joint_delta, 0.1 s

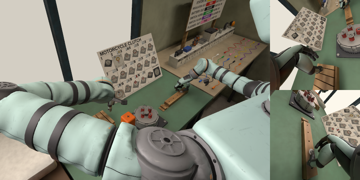R joints 36 42 -22 64 -121 83 89, 529 -304 33, 0 0 -100, 39 92 0, 14, tips 14 21 91, 14 58 92, 6 36 62. L joints 84 68 -98 118 58 -47 77, 470 168 151, 0 0 -100, -89 46 0, 28, tips 13 -19 104, 20 -59 106, 6 -59 105. Torso joints 301. Base. Camera -42 341 709, 66 -37 -65, -45 -89 6

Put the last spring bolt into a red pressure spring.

R500492498484502492490499t500500500i500500500m500500500 L500500500500500500500501t500501500m500500500 B500500500
